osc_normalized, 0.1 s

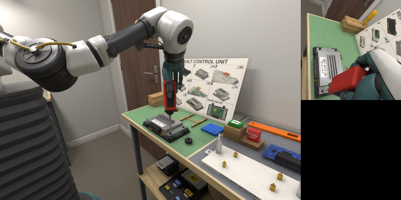R 464 -536 203, -1 1 -100, 71 71 -1, 36, tips 14 20 124, 19 70 126, 3 71 125, -12 55 119, -28 65 109. Base. Camera 69 -874 356, 63 71 -32, 72 -68 -9

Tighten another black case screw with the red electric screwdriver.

[0.004, 0.002, 0.000, -0.002, 0.001, 0.115, 0.59, 0.000, 0.000, 0.000, -0.003, -0.007, -0.004, 0.000, 0.000, 0.000, 0.000, 0.008, 0.006, 0.000, 0.000, 0.000, 0.000, 0.000, 0.000]
